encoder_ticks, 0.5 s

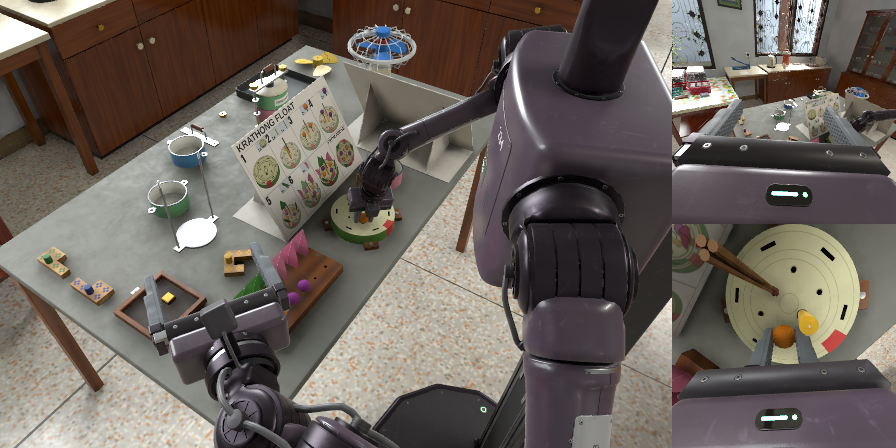R joints -13 52 -20 94 -39 -50 -38, 353 -400 57, 17 -22 -96, -93 -36 -8, 28. L joints -10 48 42 124 -62 28 -116, 457 258 591, 57 -82 -7, -82 -58 0, 110. Torso joints 888. Base. Camera 246 594 1041, 13 -69 -71, -98 -19 0
1898,2639,1822,3121,1606,1478,1612,28,1929,2590,2524,3457,1345,2371,726,110,888,0,0,2048

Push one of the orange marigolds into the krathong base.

1898,2639,1821,3121,1608,1477,1611,38,1930,2590,2523,3457,1346,2371,726,110,887,0,0,2048
